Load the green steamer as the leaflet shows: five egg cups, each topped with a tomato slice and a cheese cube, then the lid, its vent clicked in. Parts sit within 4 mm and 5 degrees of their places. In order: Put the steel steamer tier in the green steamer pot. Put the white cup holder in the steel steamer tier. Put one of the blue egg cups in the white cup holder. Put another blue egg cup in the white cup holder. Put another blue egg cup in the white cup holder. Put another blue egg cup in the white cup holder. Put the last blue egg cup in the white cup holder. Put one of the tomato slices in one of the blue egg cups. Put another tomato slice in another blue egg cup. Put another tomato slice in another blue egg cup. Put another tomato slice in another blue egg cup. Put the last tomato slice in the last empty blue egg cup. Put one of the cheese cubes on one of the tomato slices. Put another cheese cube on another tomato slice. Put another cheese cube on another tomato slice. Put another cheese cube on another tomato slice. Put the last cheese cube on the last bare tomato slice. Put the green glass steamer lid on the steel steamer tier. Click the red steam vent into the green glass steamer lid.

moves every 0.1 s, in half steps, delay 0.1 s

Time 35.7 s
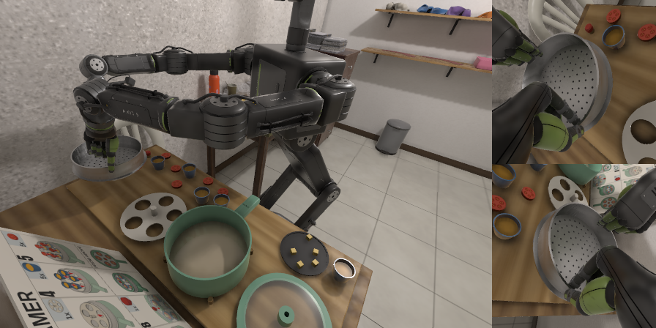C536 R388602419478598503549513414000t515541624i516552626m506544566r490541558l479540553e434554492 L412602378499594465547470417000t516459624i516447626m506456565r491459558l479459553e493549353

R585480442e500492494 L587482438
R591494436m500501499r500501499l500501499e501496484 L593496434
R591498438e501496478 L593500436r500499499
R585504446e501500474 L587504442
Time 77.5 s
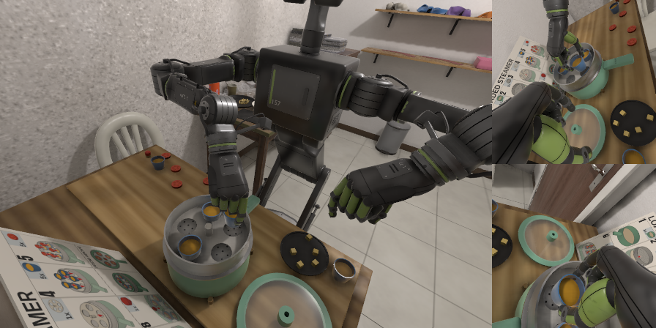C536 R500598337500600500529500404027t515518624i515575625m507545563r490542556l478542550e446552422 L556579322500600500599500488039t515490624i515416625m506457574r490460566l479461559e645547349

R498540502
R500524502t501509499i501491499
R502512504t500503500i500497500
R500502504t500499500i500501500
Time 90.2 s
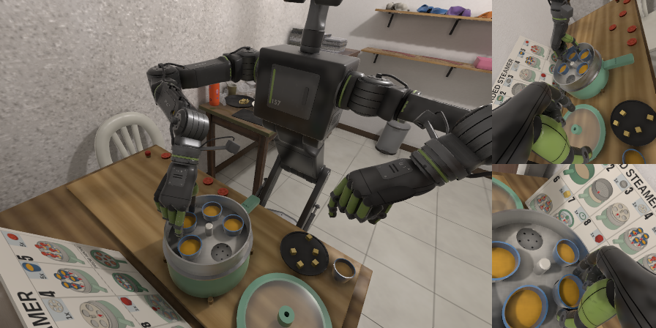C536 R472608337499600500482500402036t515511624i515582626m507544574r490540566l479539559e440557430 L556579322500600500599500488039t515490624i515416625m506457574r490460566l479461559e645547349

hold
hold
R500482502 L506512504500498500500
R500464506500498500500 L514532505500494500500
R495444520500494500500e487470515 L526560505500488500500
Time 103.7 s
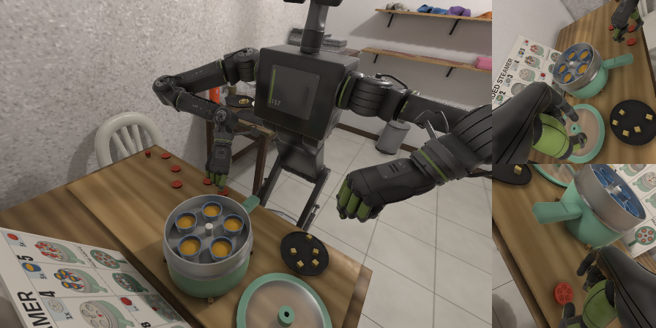C536 R490628393500600500488500401028t516517607i516577608m506544574r490540566l478539559e431575464 L556579322500600500599500488009t515471624i515436625m506457575r490460566l479461559e645547349

hold
L498498504
hold
hold
R500510502
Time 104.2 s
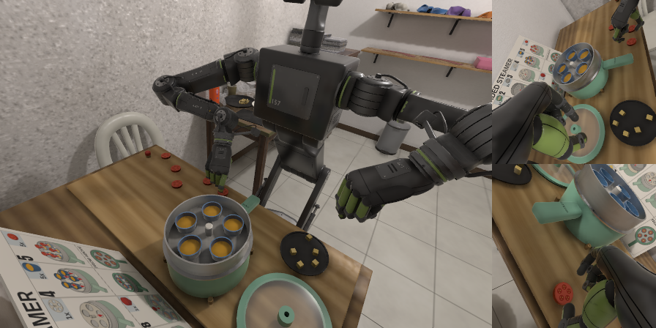C536 R490628393500600500488500401028t516517607i516577608m506544574r490540566l478539559e431575464 L556579322500600500599500488009t515471624i515436625m506457575r490460566l479461559e644547349

R498522500
R498532500
R498538502
R498532502
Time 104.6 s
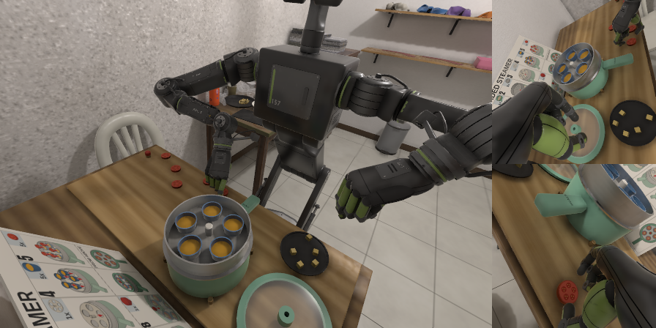C536 R490634392500600501488501401029t516517607i516577608m506544574r490540566l478539559e431577465 L556579322500600500599500488009t515471624i515436625m506457575r490460566l479461559e644547349

R500522502
R500510502
hold
hold
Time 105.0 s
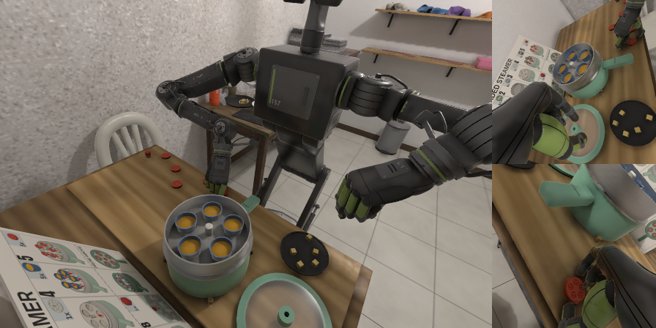C536 R490638392500600500488500401028t516517607i516577608m506544574r490540566l478539559e432580466 L556579322500600500599500488009t515471624i515436625m506457575r490460566l479461559e644547349

Rt500506499i500495500
hold
Ri500495500
Ri501495500
Ri501495500
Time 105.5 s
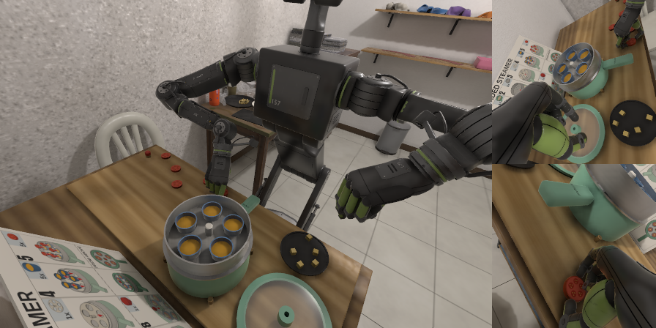C536 R489638392500600500488500401021t516522606i517572608m506544574r490540566l478539559e432580466 L556579322500600500599500488009t515471624i515436625m506457575r490460566l479461559e644547349

Rt500497500i500499499
Rt500500499i500499499m500500497r500501498l501500498
Rr500500497
Rt500503500i500496500m500500497r500500497l501500497
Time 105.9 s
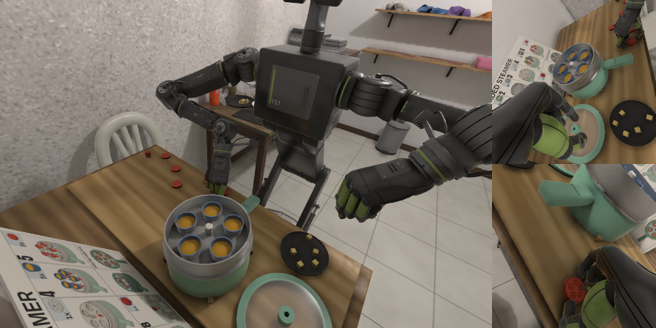C536 R489638392500600500488500401021t516521606i517570607m506544573r490540565l479539558e432580466 L556579322500600500599500488009t515471624i515436625m506457575r490460566l479461559e644547349

Rm500500497r500500497
Rm500500497r500500497l500500498
R500496504t501503500m500500497r500501498l500501498
R500486504t501503499i501497499r500501498
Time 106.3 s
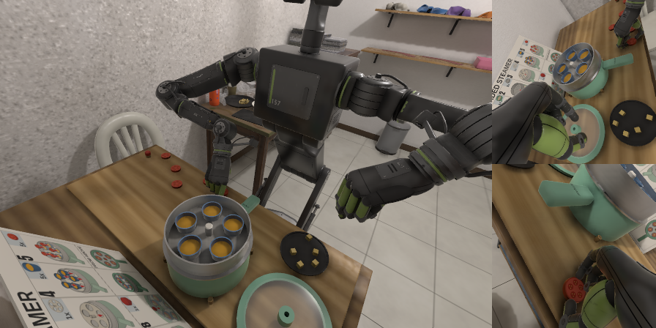C536 R489638392500600500488500401019t516522607i517569608m506544569r490540561l479539556e432580466 L556579322500600500599500488009t515471624i515436625m506457575r490460566l479461559e644547349

R500470502i501496499
R500442498t500503499m500500499e493470484
R500418492500502502500e489458471
R503412476e492456458
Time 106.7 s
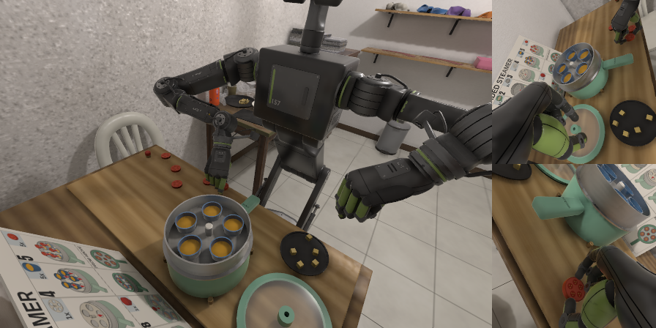C536 R489629392500600500488500401018t517523606i517569608m506544567r490541560l479540554e431577465 L556579322500600500599500488009t515471624i515436625m506457575r490460566l479461559e644547349

R504414458e499456446
R505416444500500500500e503454440
R505420438e509456438
R505432428498502500500e515460435
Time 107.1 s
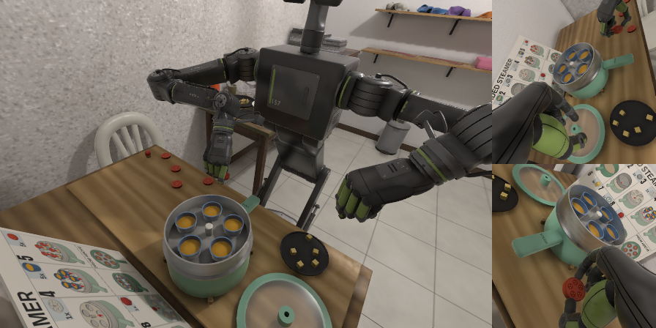C536 R490610381500600500487500401017t517523606i517568608m506544567r490541560l479540554e431567454 L556579322500600500599500488009t515471624i515436625m506457575r490460566l479461559e644547349

R506450418e523472433
R506472410
R507490404498502500500
R505498402
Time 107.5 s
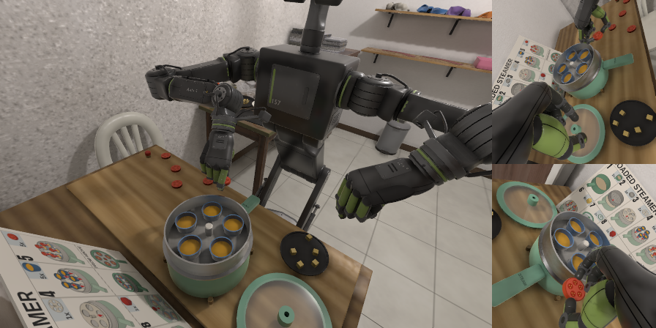C536 R492601362500600500486500401017t517524606i518568608m506544567r490541560l479540554e435561439 L556579322500600500599500488009t515471624i515436625m506457575r490460566l479461559e644547349

R505500402498502502500
R507502402
R507502402498502500500e551496440
R505502404e553492444
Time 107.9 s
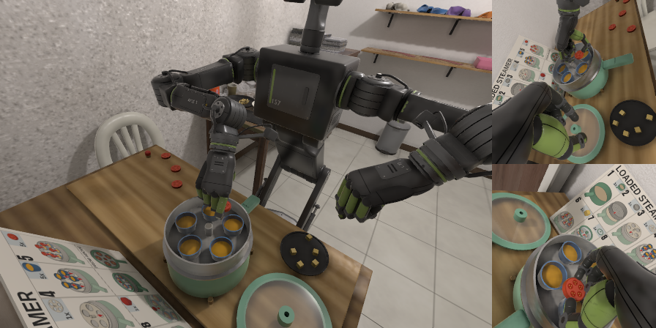C536 R493602340500600501485500401017t517524606i518568608m506544567r490541560l479540554e445560425 L556579322500600500599500488009t515471624i515436625m506457575r490460566l479461559e644547349

R504502412
R503500436496502502500
R502500460
R499500484
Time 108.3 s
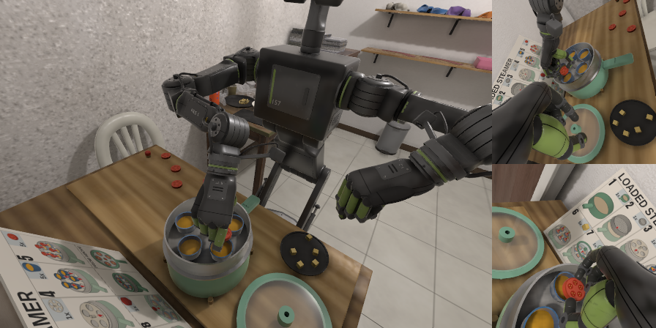C536 R494602323500600500484500401017t517524606i518568608m506544567r490541560l479540554e456559413 L556579322500600500599500488009t515471624i515436625m506457575r490460566l479461559e644547349

R498498498
hold
hold
R498510500500502500500
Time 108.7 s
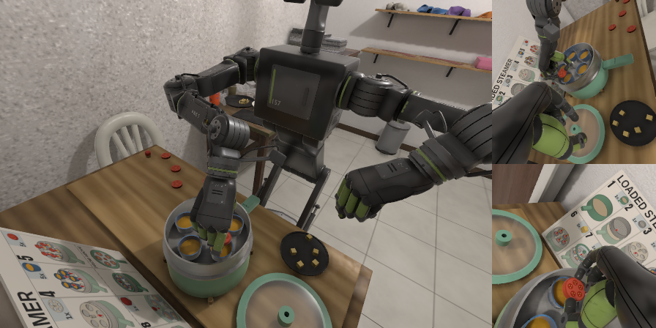C536 R494602321499600499484499401017t517524606i518568608m506544567r490541560l479540554e458559412 L556579322500600500599500488009t515471624i515436625m506457575r490460566l479461559e644547349

R496522500502504498500
R498524502
R498520502t499501500i500498499
Rt500501500i500499500
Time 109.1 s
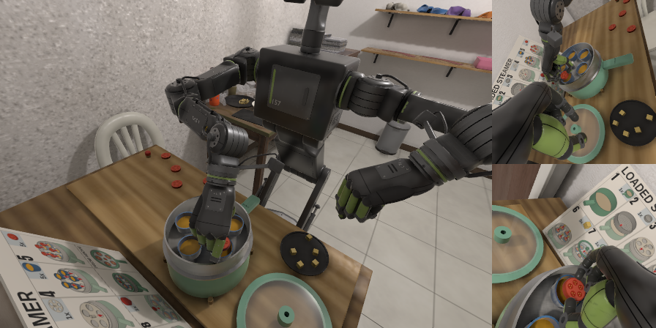C536 R494607321500600500482501402017t517524606i518568608m506544567r490541560l479540554e458561412 L556579322500600500599500488009t515471624i515436625m506457575r490460566l479461559e644547349

R500502504t500499500i500501500
Rt500496499i500504500
Rt498494500i500506500
Rt498493500i499510500m500500503r500500502l500500502
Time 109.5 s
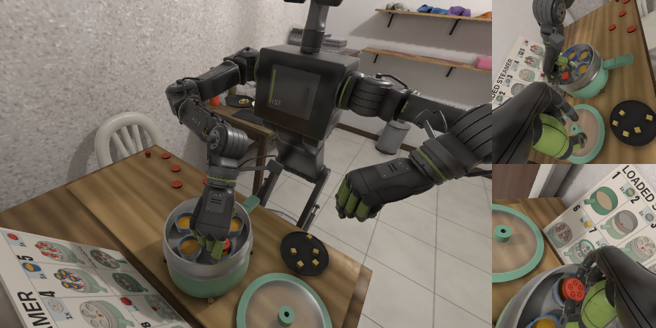C536 R494608321500600500482500402020t517521606i517568607m506544567r490541560l479540554e458562412 L556579322500600500599500488009t515471624i515436625m506457575r490460566l479461559e644547349

Rt500497500i499510500m500500505
Rt501500500i499508500m500500506
Ri499506501r500500502l500500502
hold
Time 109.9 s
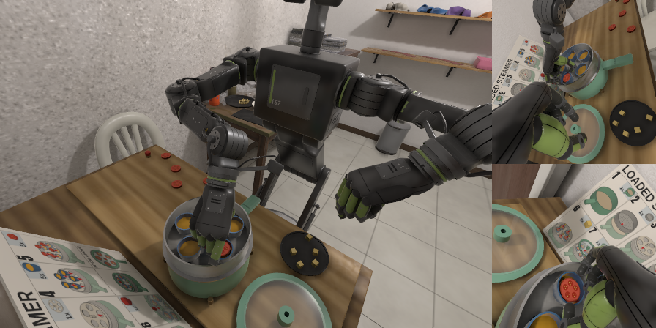C536 R494608321500600500482500402028t516517607i516578607m506544572r490541562l479540556e458562412 L556579322500600500599500488009t515471624i515436625m506457575r490460566l479461559e644547349

Ri499502501m500500501r499500502l500500502
Rr499500502
Ri500500501l500499501
R500496502
R500482502i500499500r500499501
R498466508t500501500i499500500l501499501
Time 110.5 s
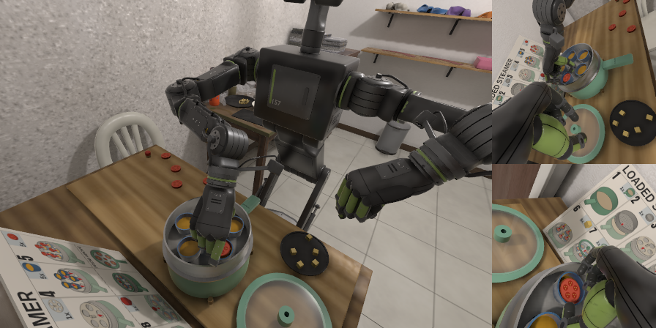C536 R494607321500600500482500402028t517518606i516578608m506544574r490541565l478540559e459562412 L556579322500600500599500488009t515471624i515436625m506457575r490460566l479461559e644547349

R490462542500496500500t499503499i500497499m500500498r500500499l501500499
R482468577500490500500t499499500i500498500m500500501r500500501l501500500e440484547
R477480601500486500500m500500501
R475492609502484500500r500500501l500500501
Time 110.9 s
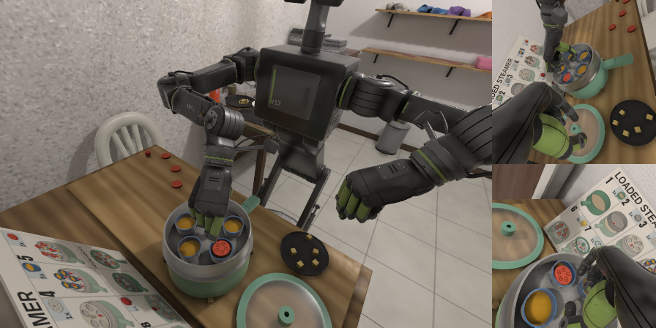C536 R492600331500600500487500401026t516519606i516576608m506544574r490540566l479539559e451559417 L556579322500600500599500488009t515471624i515436625m506457575r490460566l479461559e644547349

R475498611502484500500i500501500
R477498611502484500500
R477500611502484498500
R477502611502484498500
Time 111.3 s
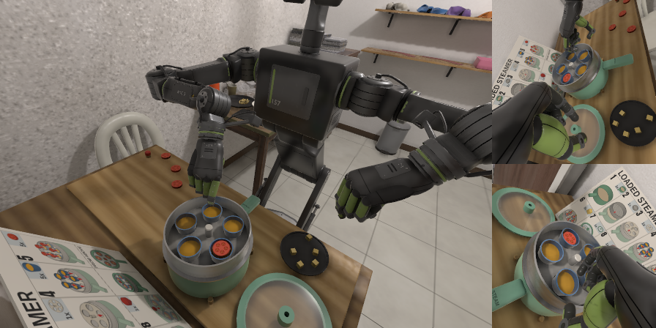C536 R486600355499600500499500400028t516517607i516577608m506544574r490540566l479539560e437560436 L556579322500600500599500488009t515471624i515436625m506457575r490460566l479461559e644547349

R475508611502484500500
R477518607502484500500t500499500e467500605
R477534603502484498500e477502607
R479548597502484498500
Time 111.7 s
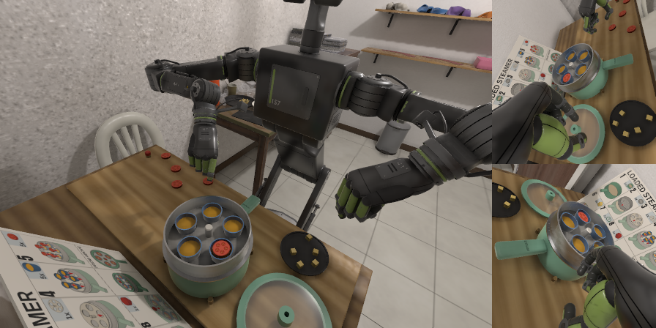C536 R481603378499600500511500401029t516517607i516577608m506544574r490540566l479539560e428561458 L556579322500600500599500488009t515471624i515436625m506457575r490460566l479461559e645547349

R479558593500484500500
R480562591500484500500
R482566583500484500500
R485566569500484500500
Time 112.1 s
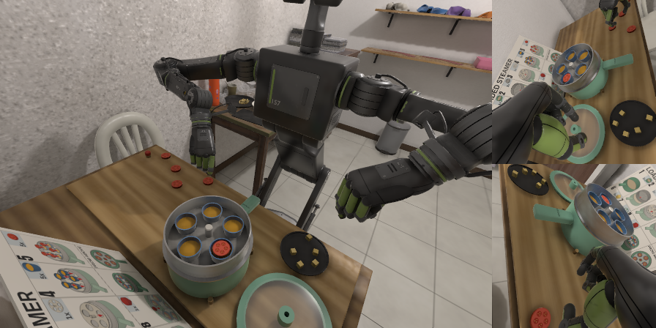C536 R477617399500600500523500403029t516516607i516577608m506544574r490540566l479539560e427563483 L556579322500600500599500488009t515471624i515436625m506457575r490460566l479461559e644547349

R492558542502488498500
R497544516502492500500
R500522502
R500506500500500500500
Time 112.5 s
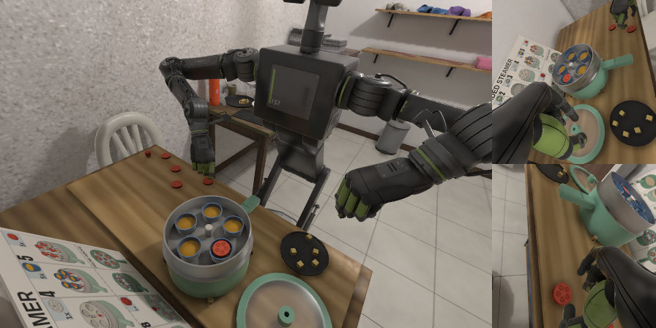C536 R475628406500600501531501405029t516516607i516577608m506544574r490540566l479539560e429565493 L556579322500600500599500488009t515471624i515436625m506457575r490460566l479461559e644547349

hold
hold
R500506502
R500518502
R500530502
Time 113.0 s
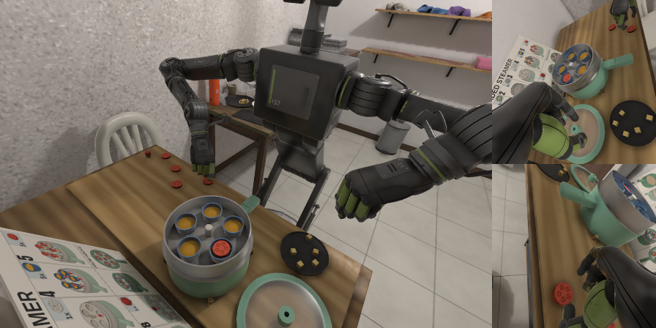C536 R475629406500600500530501405029t516516607i516577608m506544574r490540566l479539560e429566493 L556579322500600500599500488009t515471624i515436625m506457575r490460566l479461559e644547349

R500538502498500500500
R500532502
R500520502
R500510502
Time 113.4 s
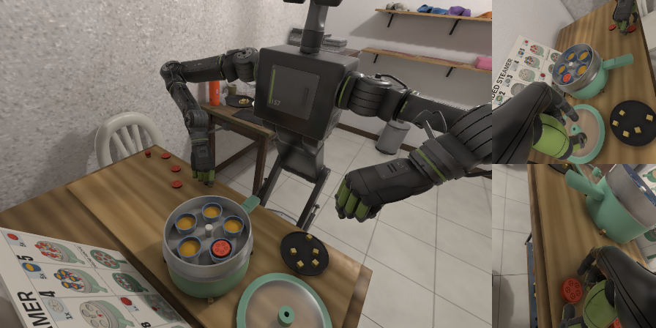C536 R475637406500600500530500405029t516516607i516577608m506544574r490540566l479539560e430569493 L556579322500600500599500488009t515471624i515436625m506457575r490460566l479461559e644547349

hold
hold
Rt501505500i501495500
hold
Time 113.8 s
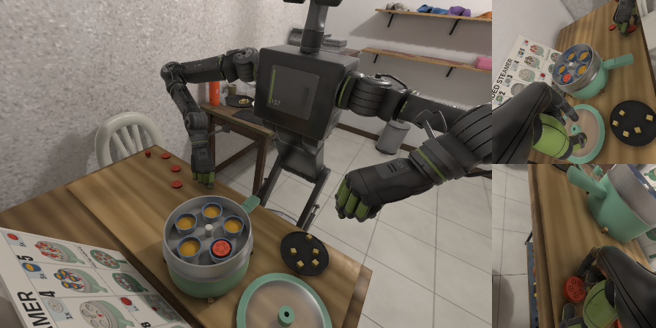C536 R475638406500600500530500405029t516516607i516577608m506544574r490540566l479539560e430569493 L556579322500600500599500488009t515471624i515436625m506457575r490460566l479461559e644547349

Ri501495500
Rt500503500i500495500
Ri500495500
Rt500499500i500499500
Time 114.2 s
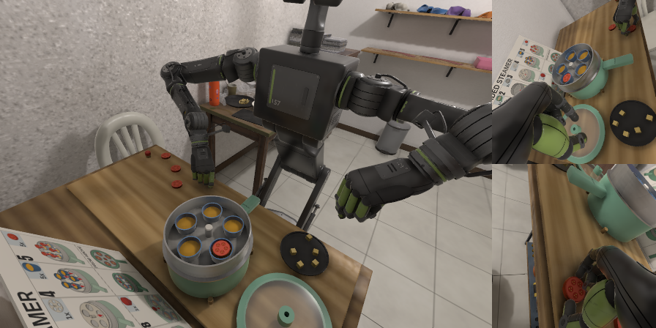C536 R475638406500600500530500405020t516522607i517571608m506544574r490540566l479539560e430569493 L556579322500600500599500488009t515471624i515436625m506457575r490460566l479461559e644547349

Rt500500499i500498499m500500499r500500499l500500499
Rm500500497r500500497l500500497
Rt500503499i500496499
Rm500500497r500500497
Rm500500497r500500497l501501498
Rt500503499m500500497l501501498
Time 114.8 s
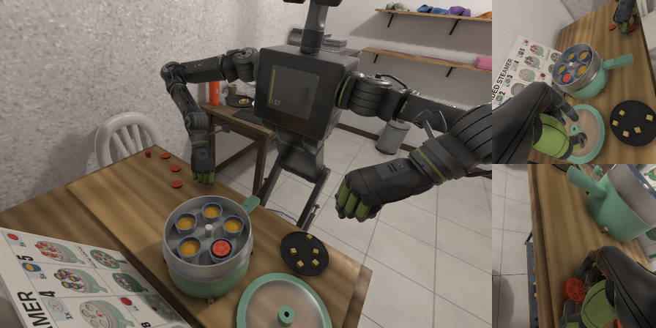C536 R475638406500600500530500405019t516522606i517569608m506544571r490540563l478539557e430569493 L556579322500600500599500488009t515471624i515436625m506457575r490460566l479461559e644547349

Rm500500497r500501498
R500494502l500500499
R500482502
R500464500
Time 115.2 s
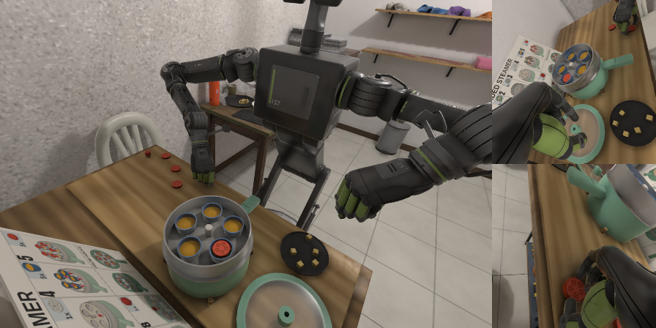C536 R475637406500600500530500405018t517524606i517569608m506544567r490541561l479540555e430569493 L556579322500600500599500488009t515471624i515436625m506457575r490460566l479461559e644547349

R502436492500498500500
R503414478500496500500e489468481
R502418452500494500500e486472449
R504428426500490498500
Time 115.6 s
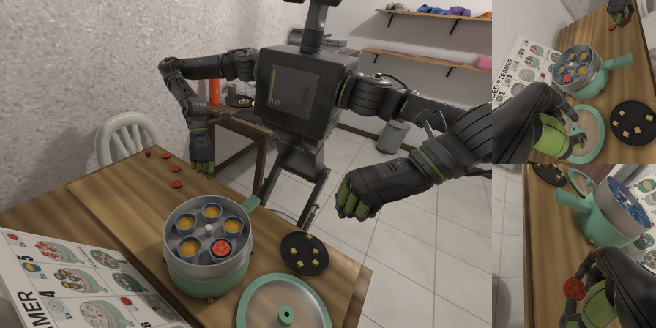C536 R475623402500600499532500405017t517524606i517569608m506544567r490541560l478540555e429564492 L556579322500600500599500488009t515471624i515436625m506457575r490460566l479461559e644547349

R504434414502488498500
R504436412500488500500t500501500i501495498r500501499
R504440410500488500500
R502446408500488500500
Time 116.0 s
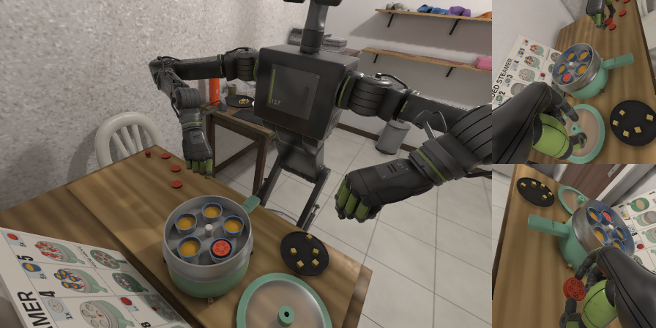C536 R475608382501600500541500409017t517524606i517568608m506544567r490541560l478540555e426561473 L556579322500600500599500488009t515471624i515436625m506457575r490460566l479461559e644547349

R503462402498488500500
R505478396498488500500
R505492392498486502500e533496401
R503500392498486502500e541496404
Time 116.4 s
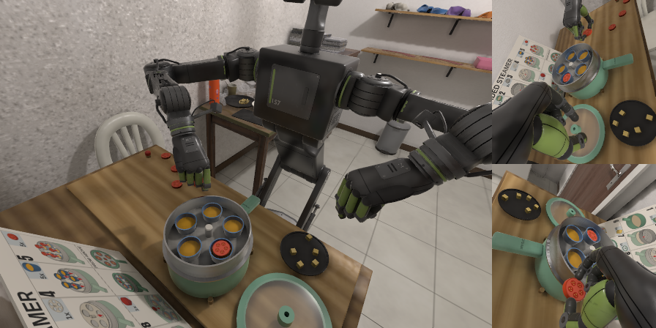C536 R476602360501600501549500413016t517524606i517567607m506544567r490542560l478540554e430559451 L556579322500600500599500488009t515471624i515436625m506457575r490460566l479461559e644547349

R503504392498486500500
R503504394498486500500
R501502398498488502500
R501502404498488502500
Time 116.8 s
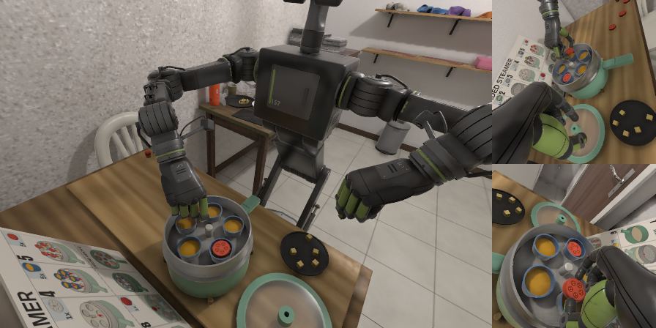C536 R477602335501600501559500419016t517524606i517567607m506544567r490542560l478540554e441559429 L556579322500600500599500488009t515471624i515436625m506457575r490460566l479461559e645547349

R501502428498490502500
R500502454
R497500478496498502500
hold
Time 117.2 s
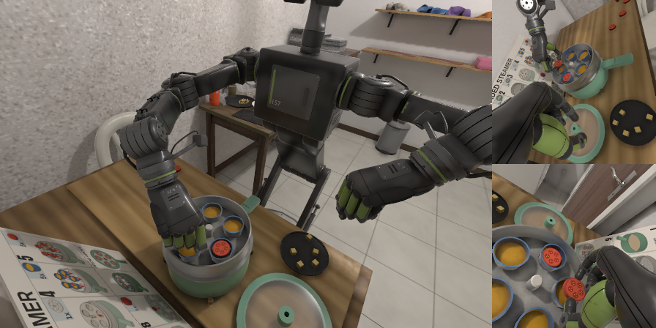C536 R478603321501600501564500423016t517524606i517567607m506544567r490542560l478540554e456558413 L556579322500600500599500488009t515471624i515436625m506457575r490460566l479461559e645547349

hold
hold
hold
hold
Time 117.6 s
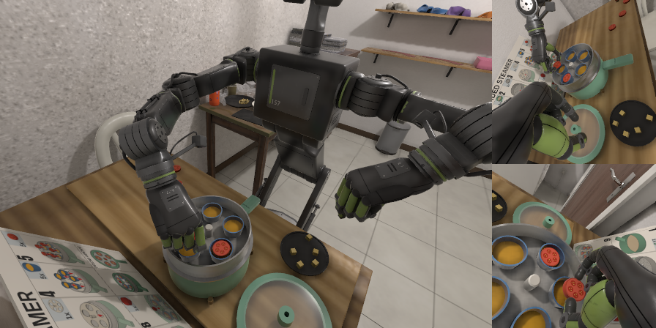C536 R478603320500600500564499423016t517524606i517567607m506544567r490542560l478540554e457558413 L556579322500600500599500488009t515471624i515436625m506457575r490460566l479461559e644547349

R502508502502502500500
R502518502
R502520502500502500500
R500516504i500498500
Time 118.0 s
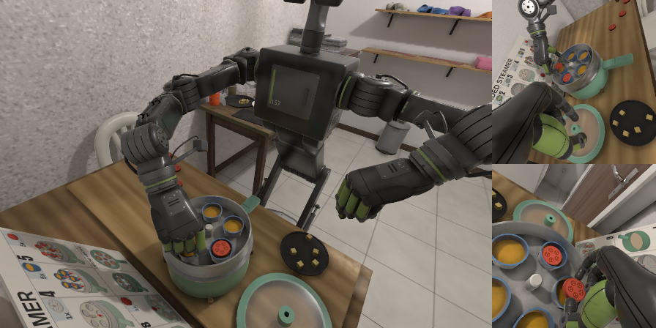C536 R478606320500600501563500423016t517524606i517567607m506544567r490542560l478540554e458559412 L556579322500600500599500488009t515471624i515436625m506457575r490460566l479461559e645547349

R500508504i500499500
Rt500499500i500501500
Rt500496500i500503499
Rt499494501i500505499
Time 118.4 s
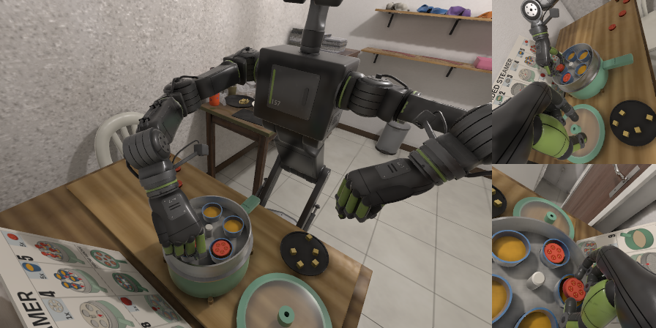C536 R478608320500600500563500422018t517523606i517568608m506544567r490542560l478540554e458561412 L556579322500600500599500488009t515471624i515436625m506457575r490460566l479461559e645547349

Rt498493501i499508500m500500503r500500502l500500502
Rt499497500i499506501m500500505r500498503
Rm500500505r500498504l500500503
Rt501501499m500500504r500499503
